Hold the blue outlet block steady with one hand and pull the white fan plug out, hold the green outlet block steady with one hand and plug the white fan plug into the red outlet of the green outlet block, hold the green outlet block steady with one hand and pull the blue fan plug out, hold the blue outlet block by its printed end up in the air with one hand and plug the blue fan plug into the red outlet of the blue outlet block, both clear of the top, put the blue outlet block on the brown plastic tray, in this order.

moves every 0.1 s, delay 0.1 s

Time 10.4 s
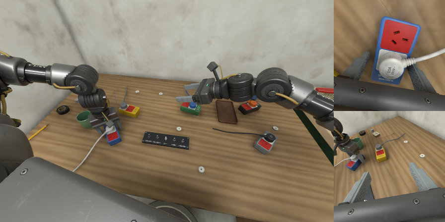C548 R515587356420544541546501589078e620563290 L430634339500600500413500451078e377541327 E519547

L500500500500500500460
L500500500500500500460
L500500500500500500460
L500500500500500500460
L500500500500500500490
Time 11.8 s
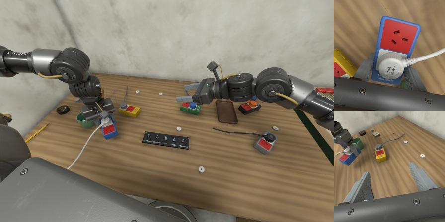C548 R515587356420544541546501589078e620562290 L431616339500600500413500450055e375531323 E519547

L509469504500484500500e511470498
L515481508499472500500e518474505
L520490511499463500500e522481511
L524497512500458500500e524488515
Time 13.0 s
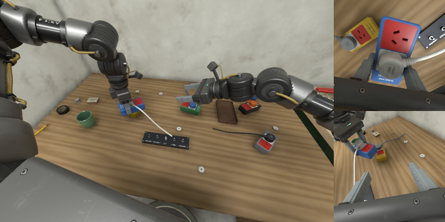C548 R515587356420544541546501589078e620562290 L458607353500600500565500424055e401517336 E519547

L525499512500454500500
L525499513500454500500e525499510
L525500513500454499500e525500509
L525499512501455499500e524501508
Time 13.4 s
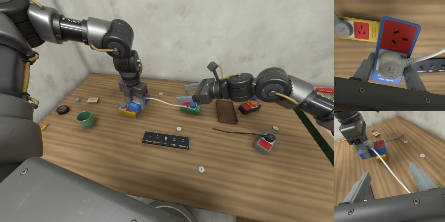C548 R515587356420544541546501589078e620563290 L467607358500600500596500471055e412518341 E519547

L525499512501454500500e524503508
L525499513500453500500e525504508
L525499513500454499500e528498505
L525499512500454499500e527496503
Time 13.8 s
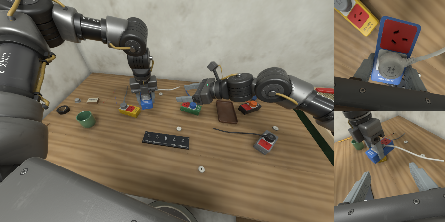C548 R515587356420544541546501589078e620562290 L477607363500600500593500536055e423518344 E519547

L524500512501455500500e526501504
L523504511501458500500e524508506
L520509510501464500500e520512507
L514520507500474499500e516518508
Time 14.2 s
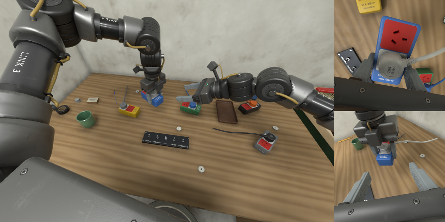C548 R515587356420544541546501589078e620562290 L487610369500600500553500585055e433521346 E519547

L508531505500484499500e509522508
L503539502500493500500
L500540501
L499534499
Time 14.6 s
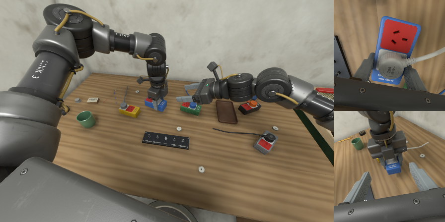C548 R515587356420544541546501589078e620562290 L489626369500600500545500589055e436531349 E519547

L500526499
L500518500
L500515500
L500511500
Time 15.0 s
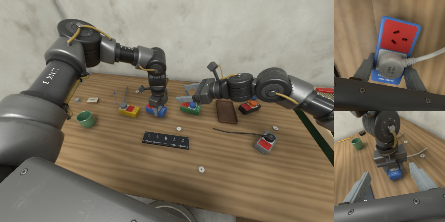C548 R515587356420544541546501589078e620562290 L489633369500600500545500589055e437537350 E519547

L500508499
hold
hold
hold
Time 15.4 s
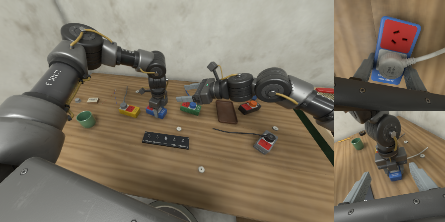C548 R515587356420544541546501589078e620563291 L489635369500600500545500589055e437538351 E519547

hold
L500502500501500500510
hold
hold
hold
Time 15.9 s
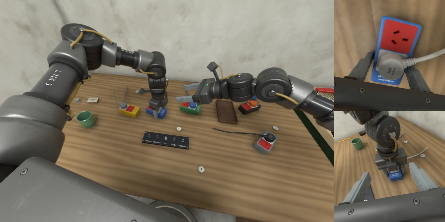C548 R515587356420544541546501589078e620563290 L489635369500600501545499589065e437539351 E519547

R499501500 L500497500
R497504501 L500492499
R493511503 L500483500
R489519506 L500473500
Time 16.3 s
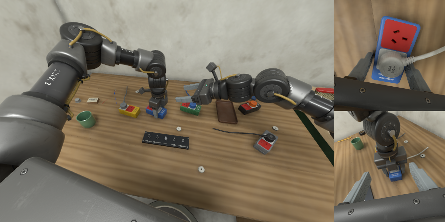C548 R513589357420544541545501589078e619564291 L489632369500600501545499589065e436537350 E519547

R485525508 L500467501
R482528509501500500500 L499468500
R481530509 L498476500499504500500
R480532509 L498484501499509500500
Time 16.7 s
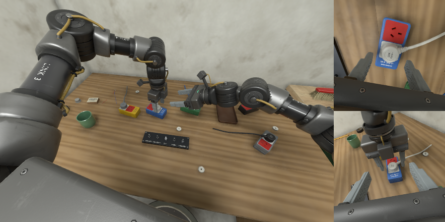C548 R506601361420544541545500589078e612571294 L489620370500600501547499588065e434529349 E519547

R481531510 L497491502500516501500
R481532510 L495495503500523501500
R482530509 L495497503500524500500
R483527508 L495498503500521500500
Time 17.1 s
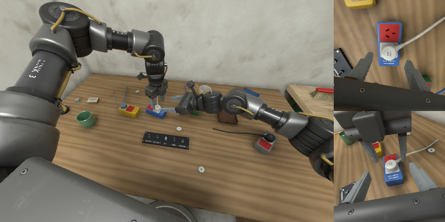C548 R498613364420544541545500589078e603579297 L487617371500600500569500572065e434527348 E519547

R487521506 L497499501500515500500
R491515505501501500500 L499499500500508500500
R496508503
L500500500
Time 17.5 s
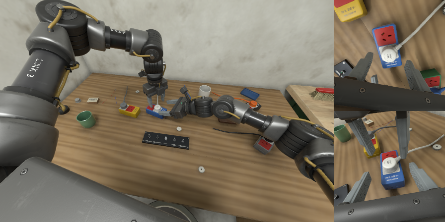C548 R494620367420544541546499589078e598584298 L486617371500600500579500561065e433526348 E519547

R500500499
hold
hold
R499502501 L500502500500500500487
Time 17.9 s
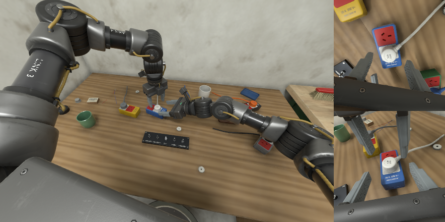C548 R494620367420544542546499589078e598584298 L486617371500600500579500562065e433526348 E519547

R497505502 L500505500
R494510503 L500511499
R491514503499500499500 L500516499
R490517505 L500519500
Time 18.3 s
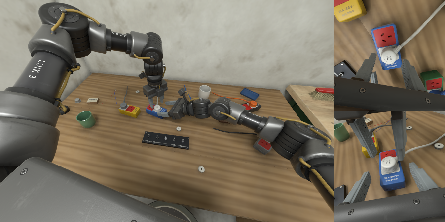C548 R492625368420545541546500589078e595585298 L486622371500600500579500562052e433529348 E519547

R488518506 L500518500
R489518505500500500500 L500513500
R490515504 L500508500
R494511503
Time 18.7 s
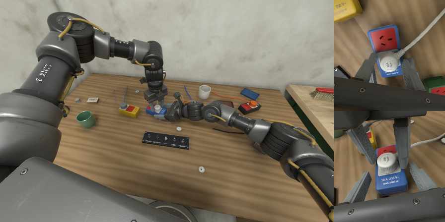C548 R487632370420545541546500589078e589589299 L486627371500600500579500562052e434533349 E519547

R496507502500500500500
hold
hold
hold
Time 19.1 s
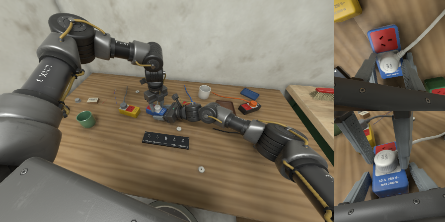C548 R487633370420545541546500589078e587590299 L486627371500600500579500562052e434533349 E519547

R500500500500500500460 L500500500499500500460
R500500500500500500460 L500500500499500500460
R500500500500500500460 L500500499500500500460
L500500499500500500463
R500500500500500500460
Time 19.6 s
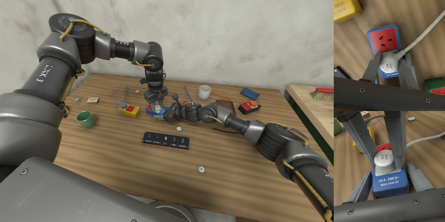C548 R487633370420545541546500589056e587590299 L486627371500600500579500562036e434533349 E519547

R500499500500500500490
R500501500500500500490 L500500500
R500504500500500500490
R500507499 L500499500
R500510499 L500497500
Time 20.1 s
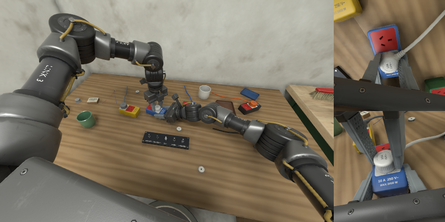C548 R487633371420544541546500589055e586590300 L486627371500600500579500562036e434533350 E519547

R500511499 L500493500500500500500
L500488500
R500512500 L501483501e500487497
L502477501e499484496
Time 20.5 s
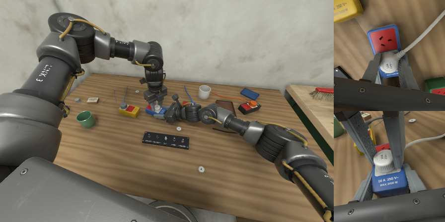C548 R486633371419542541545500589055e587591299 L486625371499600500579501562036e434532349 E519547

R502511499 L502473500e499481495
R502508499499500498500 L502474500
R502505499 L500483501
R502501499 L500489501
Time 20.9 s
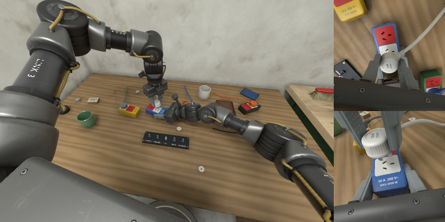C548 R486633371420544541545500589055e586590300 L486615371500600500579500562036e434525348 E519547

R502500499 L500495500
hold
hold
hold
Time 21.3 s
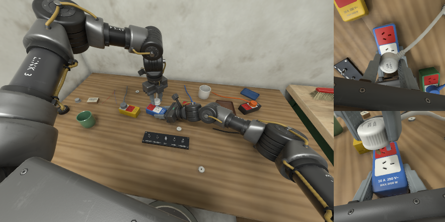C548 R487633370420545541545500589055e587590299 L486614371500600500579500562036e433524347 E519547

hold
R500499500500500500523
hold
hold
hold
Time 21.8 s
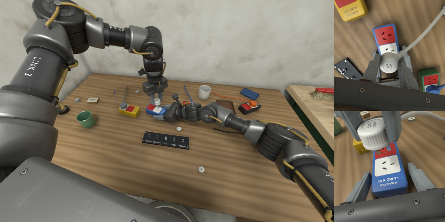C548 R487633370420545541545500589078e587589299 L486614371500600500579500562036e433524347 E519547

R501497499 L500496500
R503491498 L500490500
R507479497 L500478500
R512465495 L500465499
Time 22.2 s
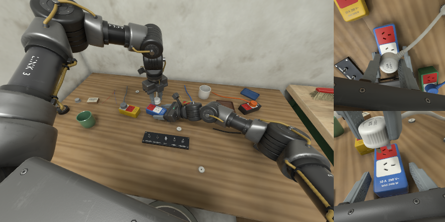C548 R488629370420545541546500589078e589587299 L486610371500600499579500562036e433522346 E519547

R517458493 L503461500e505469488
R524456493 L508466501e512470488
R533464496500499500500 L518477504
R544476501499499499500 L529489507
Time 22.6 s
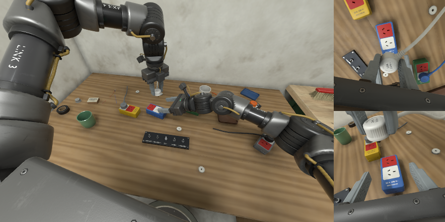C548 R498612368420545541545500589078e601578299 L490597372500600500579500562036e437511343 E519547

R552490504 L539498511500499500500
R558496507499499499500 L545500513
R560501507499498498500 L549500512501499500500
R559500507 L549500511501499500500
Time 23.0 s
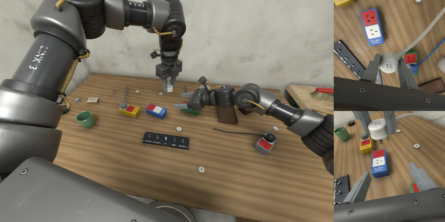C548 R523610370421547539544500590078e614573293 L509596377500600499578500563036e456514341 E519547

R557503507500499498500 L546504511
R551510506499499499500 L541509511500499500500
R539517505499499499500 L532517509
R525523504 L520526506501499500500
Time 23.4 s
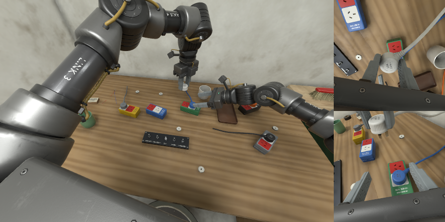C548 R542615372421549537543500590078e621571288 L525601381499600499577501564036e479521337 E519547

R512522502 L509531503
R503517501 L502532502
R499510500 L500526501500500499500
L500517500
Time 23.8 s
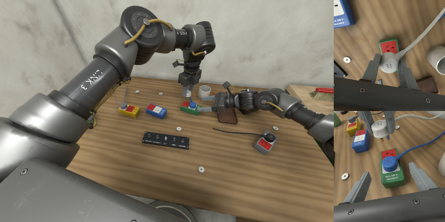C548 R544621373421549537543500590078e621574287 L527613381500600500577500564036e482530339 E519547

L500509499
hold
hold
R500500500
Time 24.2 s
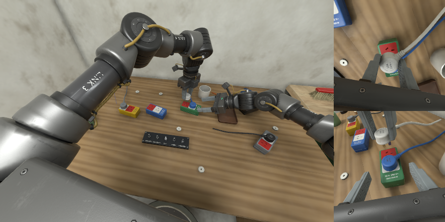C548 R544621373421549537543500590078e621574287 L526615381500600500577500564036e481531340 E519547

hold
L500500500
R499502500 L500502500
R497504501 L500505500
R494509503 L499510500
